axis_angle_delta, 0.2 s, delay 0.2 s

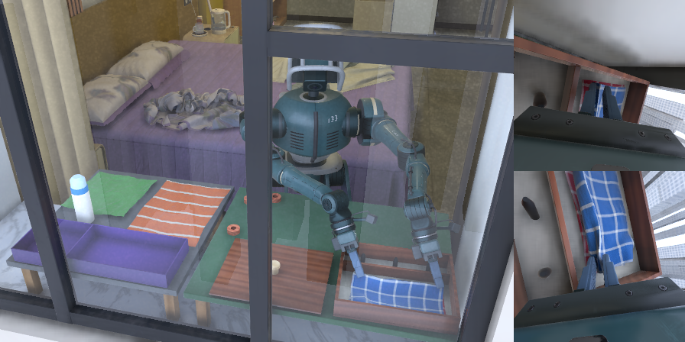R 716 71 45, 55 31 -78, 83 -20 51, 14. L 765 279 46, 55 24 -80, 83 -20 52, 14. Base. Camera 1857 -214 1053, -86 0 -51, 1 100 -1

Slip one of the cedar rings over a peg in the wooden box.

right position: -2.3 0.4 4.3; rotation: 0.28 0.92 0.28 2.8; gripper: 1.8
left position: -2.1 0.5 4.3; rotation: 0.31 0.94 0.11 2.8; gripper: 1.8
base: 0.0 0.0 0.0
